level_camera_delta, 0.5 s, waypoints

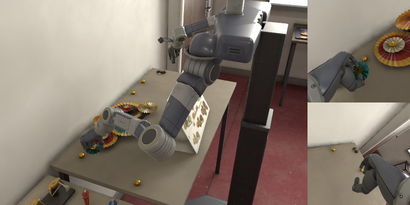R 109 732 1743, 0 100 0, -16 0 99, 19, tips 17 23 106, 17 71 108, 6 44 74, -10 40 66, -22 39 60. L -264 862 1065, -1 100 0, 96 1 -28, 11, tips 18 -28 107, 18 -64 108, 6 -44 63, -10 -42 56, -22 -41 51. Base. Camera 1735, 0 50 86, 100 0 0

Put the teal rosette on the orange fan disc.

R500500500500500500499t500500500i500500500m500500500r500501499l501500499 L473440526500462500489t499497498i501507497m500500500r500500500l500499499 B500500500
